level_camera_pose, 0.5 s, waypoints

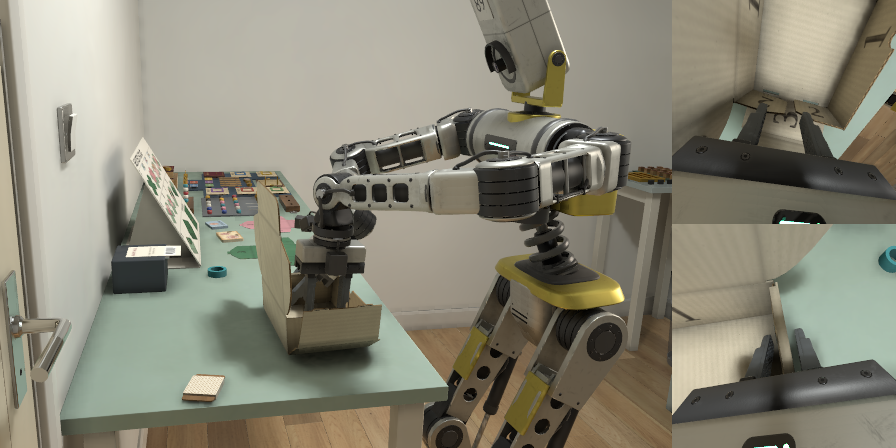R -85 471 1263, -65 76 -3, -28 -20 94, 31. L -8 421 1052, -7 100 -2, 95 7 30, 47. Base. Camera 497, 1 25 97, 100 -3 0
R479618566435576497472480594031 L498605513493600498595507530047 B500500500

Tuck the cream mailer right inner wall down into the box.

R478620565435576495473483595031 L498610512496600499595505530048
